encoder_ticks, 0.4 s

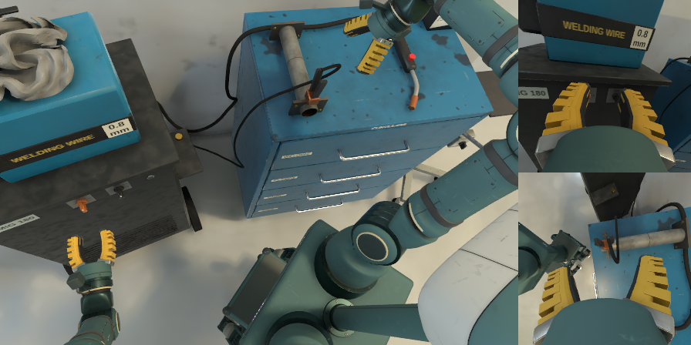R joints 15 -13 -24 101 7 76 92, 336 -456 1286, 32 32 -89, 71 -71 0, 76. L joints 11 44 -15 116 115 76 8, 604 190 1035, 75 -66 -1, -66 -75 -1, 42. Torso joints 158. Camera 275 157 1887, 11 -37 -92, -83 -55 12
2214,1903,1775,3196,2122,2911,3097,76,2175,2552,1881,3364,3355,2909,2139,42,158

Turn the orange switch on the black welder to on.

2214,1903,1775,3196,2122,2912,3097,75,2203,2701,1923,3276,3486,2924,2059,40,158
